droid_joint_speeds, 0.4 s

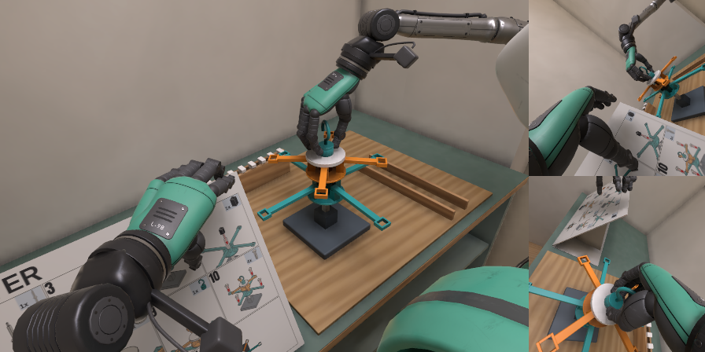R joints 116 43 -91 100 116 -63 -19, 488 -37 229, -1 -1 -100, 25 97 -1, 21, tips 15 29 123, 21 66 125, 3 65 125, -12 59 122, -27 61 109. L joints 1 45 42 135 105 -68 -38, 406 250 267, 54 -39 -74, -34 70 -62, 96, tips 15 12 123, 21 -106 124, 4 -106 125, -13 -107 122, -28 -104 102. Torso joints 211. Base. Camera 75 360 565, 70 -43 -57, -57 -82 -9

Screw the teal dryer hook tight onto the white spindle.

[0.56, -0.13, -0.45, 0.50, -1.11, -0.12, 2.75, 0.93, 0.000, 0.000, 0.000, 0.000, 0.000, 0.000, 0.000, 0.000, 0.000, 0.000, 0.000, 0.000, 0.000, 0.000, 0.000, 0.01, 0.01, 0.00, 0.00, 0.00, 0.00, 0.01, 0.00, 0.000, 0.000, 0.000, 0.000, 0.000, 0.000, 0.000, 0.000, 0.000, 0.000, 0.000, 0.000, 0.000, 0.000, 0.000, -0.003, 0.000, 0.000, 0.000]
